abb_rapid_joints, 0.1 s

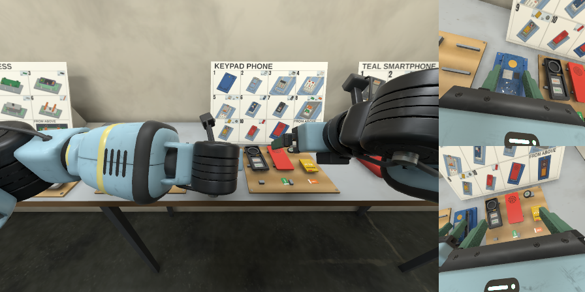R joints 116 42 -51 131 -128 108 67, 551 -194 115, 75 0 -67, 0 -100 0, 110. L joints 135 16 -91 112 -139 93 95, 596 6 44, 82 0 -58, 0 -100 0, 47. Torso joints 208. Base. Head 0 35. Camera 263 0 315, 82 0 -58, 0 -100 0
T_ROB_R: MoveAbsJ [115.8,42.2,-50.9,130.7,-128.5,107.9,66.7], vmax, fine, tool0;
T_ROB_R: g_MoveTo 110.0;
T_ROB_L: MoveAbsJ [134.6,15.9,-91.4,111.8,-139.3,93.5,94.9], vmax, fine, tool0;
T_ROB_L: g_MoveTo 47.0;
Set_torso [208.4];
Set_base [0.0,0.0,0.0];
Set_head [0.0,35.2];

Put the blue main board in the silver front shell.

T_ROB_L: MoveAbsJ [134.4,16.0,-91.6,112.1,-139.6,93.5,95.1], vmax, fine, tool0;
T_ROB_L: g_MoveTo 44.7;
Set_base [0.1,0.1,0.0];
Set_head [-0.1,35.3];
